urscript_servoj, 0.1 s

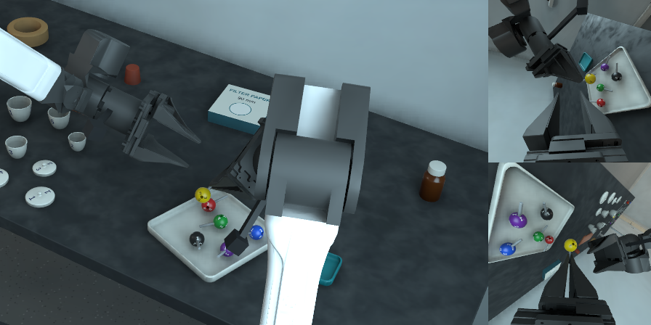R joints 12 23 114 -4 52 30, 475 -90 102, 44 72 -55, -18 66 73, 3. L joints 20 44 93 -11 33 85, 489 -36 134, 13 -94 -32, -47 23 -85, 38. Camera -386 -380 852, 76 22 -61, 34 -94 8
servoj([0.2050, 0.4019, 1.9917, -0.0616, 0.9126, 0.5248]) # right
rq_move(246) # right
servoj([0.3548, 0.7657, 1.6151, -0.1846, 0.5836, 1.4804]) # left
rq_move(127) # left

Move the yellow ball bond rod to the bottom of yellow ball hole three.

servoj([0.1462, 0.4215, 2.0245, -0.1315, 0.8477, 0.8702]) # right
rq_move(255) # right
servoj([0.3668, 0.7751, 1.6098, -0.1875, 0.5843, 1.4813]) # left
